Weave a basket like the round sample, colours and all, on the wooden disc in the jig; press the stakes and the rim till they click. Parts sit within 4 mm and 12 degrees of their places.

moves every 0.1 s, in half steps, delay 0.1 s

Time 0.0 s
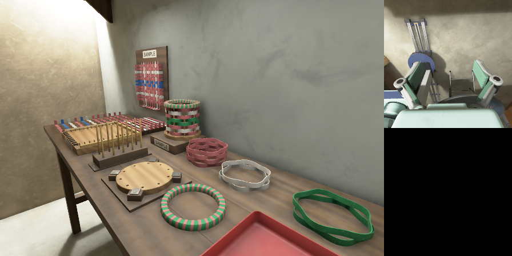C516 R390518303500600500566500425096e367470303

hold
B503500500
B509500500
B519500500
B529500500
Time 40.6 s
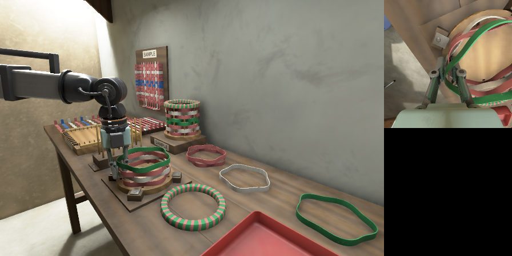C516 R449571381500600500592500540013e424511379

hold
R500498502500502500500
R499496504500506500500
R496492509500516500500
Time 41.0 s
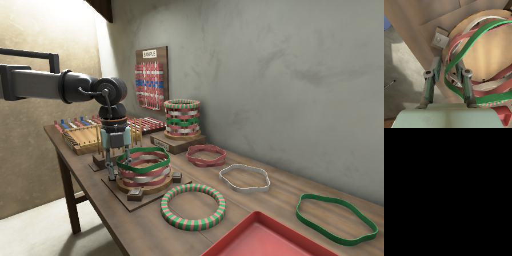C516 R449571381500600500592500539030e424511379

R496488513500528500500
R495488519500536500500
R496490524500542500500
R495494526500544500500
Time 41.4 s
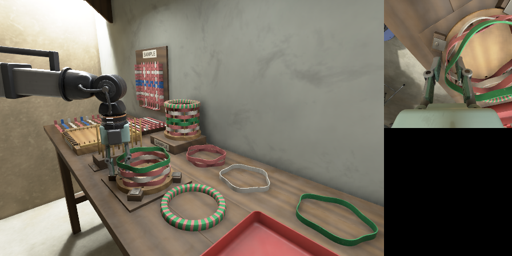C516 R448569383500600500597500525030e424510380

R497498528500544500500
R497500526500544500500
R499500526500542500500
R502500525500538500500
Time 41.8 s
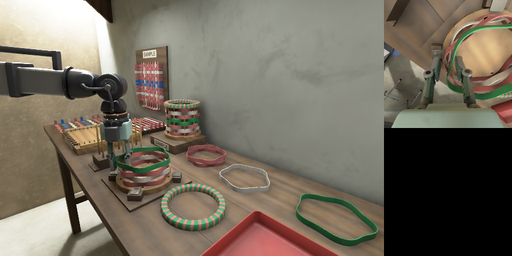C516 R448569387500600500600500503030e423510384

R502500521500532500500
R501500516500526500500
R502500511500518500500
R501500506
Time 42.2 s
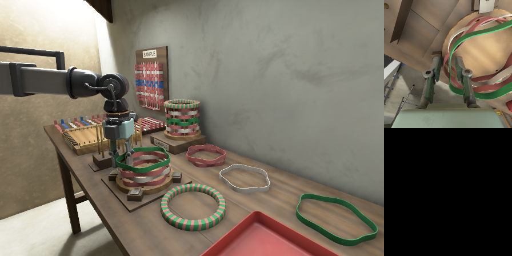C516 R448569391500600500598500482030e423510387

R502500502500506500500
hold
hold
hold
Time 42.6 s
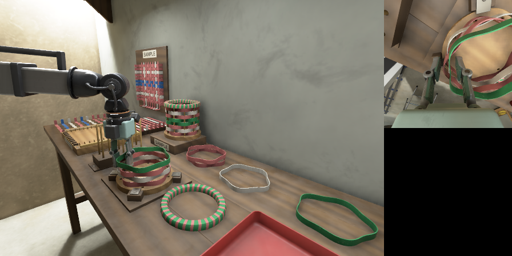C516 R448569391500600500598500479030e423510388

R500500500500500500482
hold
hold
hold
hold
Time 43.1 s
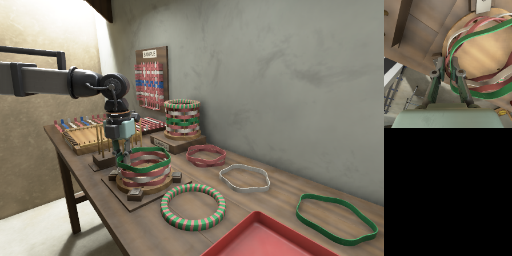C516 R448569391500600500598500479012e423510388

hold
R500500500500500500518
hold
hold
hold
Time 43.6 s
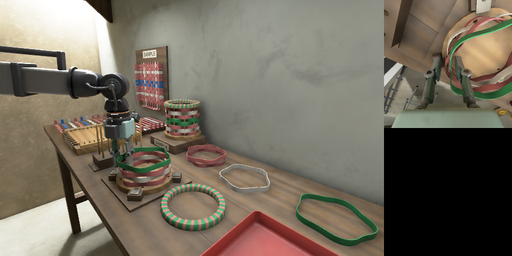C516 R448569391500600500598500479030e423510388

R500500502500502500500
R501500506500506500500
R502500511500516500500
R505500517500528500500
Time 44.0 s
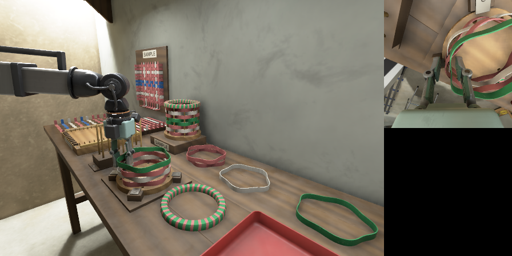C516 R448569392500600500597500477030e423510388

R508500522500536500500
R510500526500542500500
R512502524500544500500
R512504524500544500500
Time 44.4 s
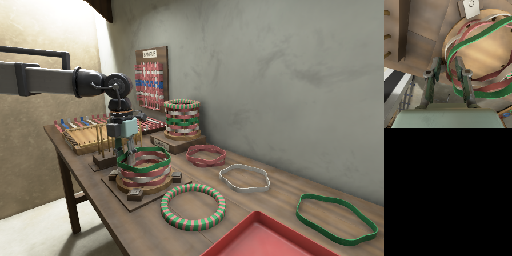C516 R449569395500600500591500458030e425510391

R514506523500544500500
R514508523502542500500
R515508519502538500500
R513506517500532500500
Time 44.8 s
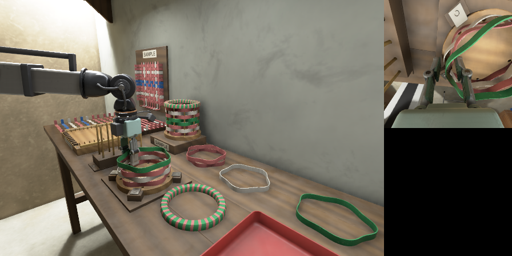C516 R452570399500600500578500437030e427510394

R512504512500526500500
R509504508500518500500
R506502503500512498500
hold
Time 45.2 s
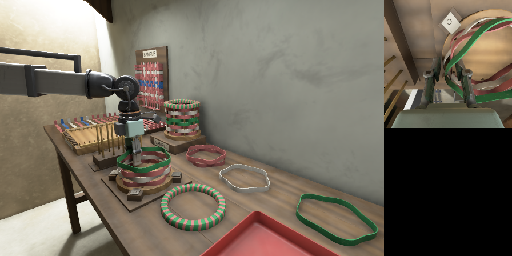C516 R454570401500600500568500427030e429511396

hold
R500500500500500500500
hold
R500500500500500500483
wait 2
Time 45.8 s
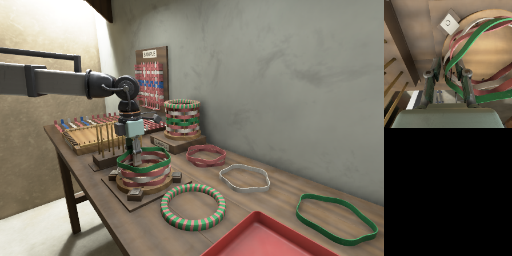C516 R454570401501600500567500425030e429511396

hold
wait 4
R500500500500500500510
hold
hold
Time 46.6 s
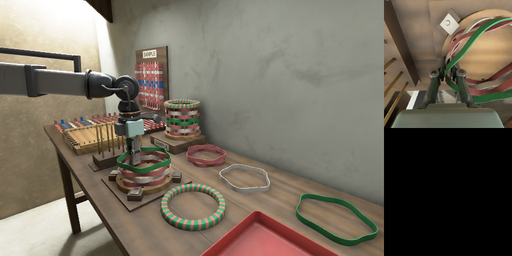C516 R454570401501600500566500425013e429511396

hold
hold
hold
R500492500
R500476500
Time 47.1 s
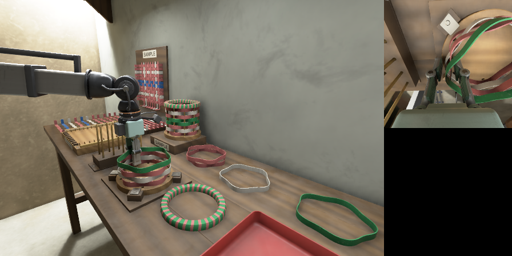C516 R454570401501600500566500425023e429511396

R498456500
R500438500
R500434500500500500494
R502442498
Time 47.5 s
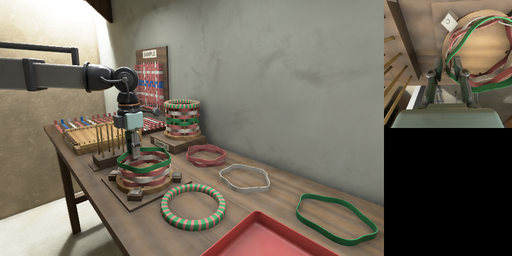C516 R454563401501600500566500425023e429506396

R522454492500498500500
R553464477496496497500
R588474463495494495500
R612486451495494495500
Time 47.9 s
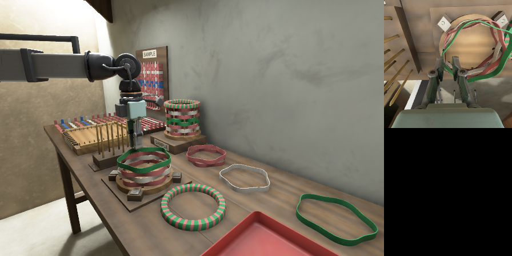C516 R458555399501600499567498426017e431499395

R625494445495494495500
R632498442495494495500
R634500442493494493500
R634504442493492493500
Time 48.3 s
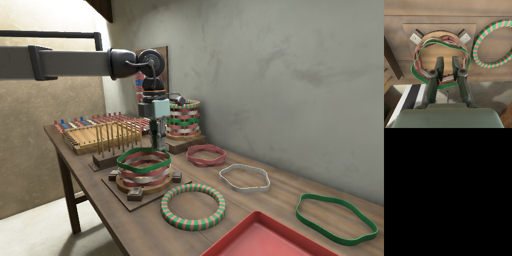C516 R478554390504600497570495429017e449497390

R632510442493492493500
R632514442493492493500
R632520442493494493500
R632524442493494493500
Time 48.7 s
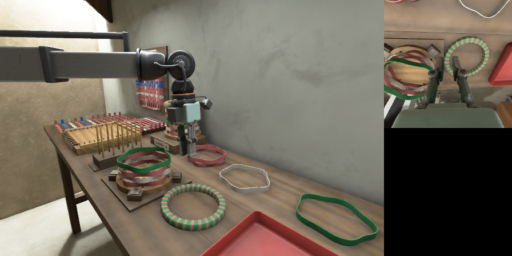C516 R500556381508599493573489432017e468499383

R630528442493494493500
R630530444494492491500
R630530444494492491500
R630532444493492493500
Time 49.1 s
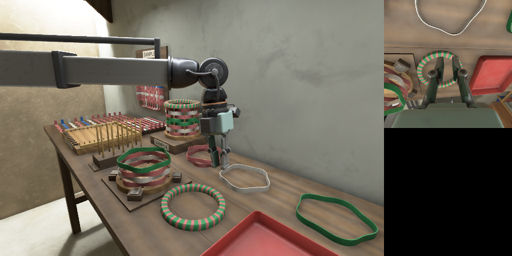C516 R522560371512599490575484435017e487503377

R630532442493492493500
R630532444493492493500
R627530445493494493500
R625530447495494493500
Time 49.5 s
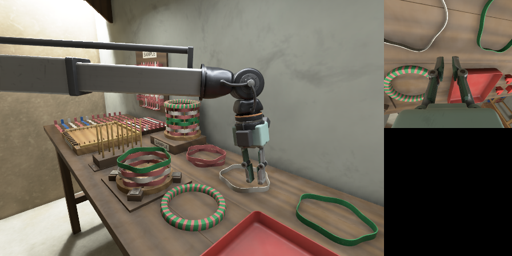C516 R543566362517598487577479439017e506508370

R608526454495494493500
R584520464
R553512477
R527506486498498498500
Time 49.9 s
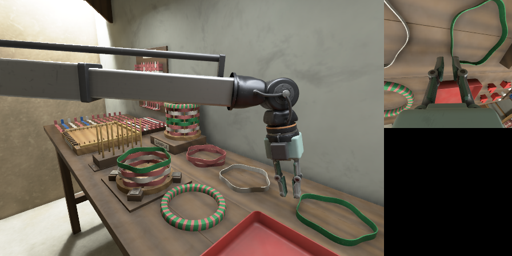C516 R559569355520597485578475442017e522512364

hold
hold
hold
R504510501
R506522501
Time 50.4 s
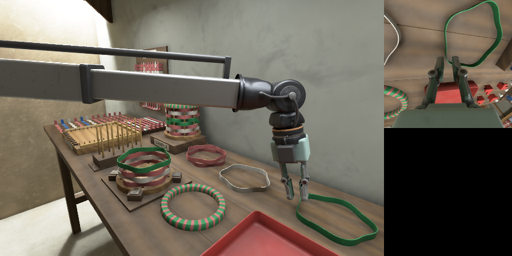C516 R562570354521597485578474443017e525513363

R508534501
R506540501
R504534501
R502526500
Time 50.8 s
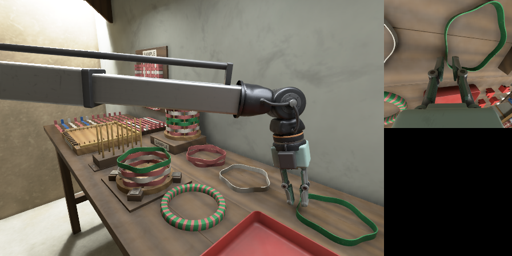C516 R563575354521597485578474443017e526517363

hold
R500508500
hold
R500502500500500500483
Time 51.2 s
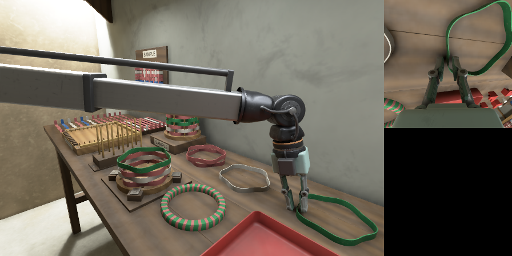C516 R563578354521597485578474443017e526520363

hold
hold
hold
hold
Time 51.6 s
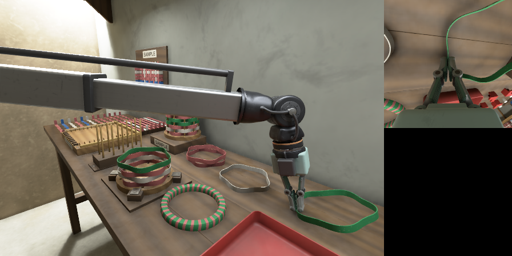C516 R563578354521597485578474443001e526521363

hold
R498488500500502500500
R493476503500504500500
R478464512502514500500
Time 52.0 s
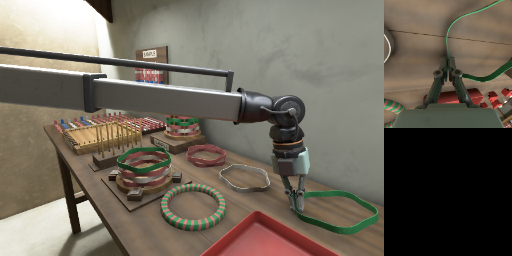C516 R563578354521597485578474443001e526520363

R455460523504526501500
R428458538506534501500
R406458548508540501500
R395462556508542501500
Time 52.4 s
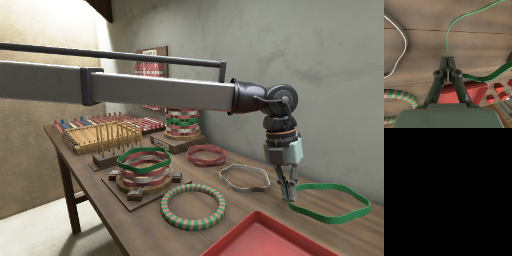C516 R557572357519597484571475434001e522515366

R394466558510544502500
R397468557510546502500
R397468555510548502500
R397466557509548504500
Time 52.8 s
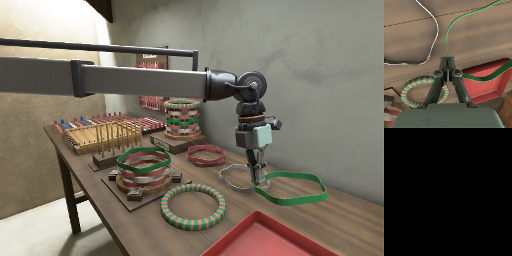C516 R540566366515598485553479417001e507509374

R397466557509548504500
R397468555509546504500
R397468555509546504500
R397468557510546502500
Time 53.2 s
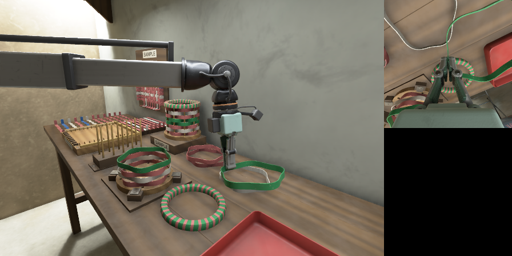C516 R523560375509599487528485405001e493503381

R397470557510548502500
R397472557510548502500
R397478557509548504500
R397482557509546504500
